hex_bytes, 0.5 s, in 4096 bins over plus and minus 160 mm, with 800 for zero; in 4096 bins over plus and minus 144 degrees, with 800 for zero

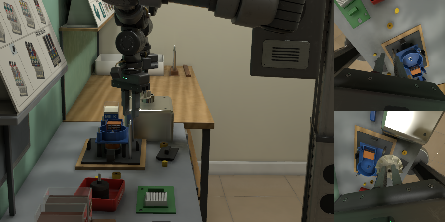R -81 370 1627, 0 100 0, 85 0 52, 14. L -100 394 1443, 0 100 0, -78 -1 62, 25. Base. Camera 1333, 0 26 97, 100 -2 0

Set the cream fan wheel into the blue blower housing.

75557D8B8800800800EDEA0E381B058017FF99DC7C800800800
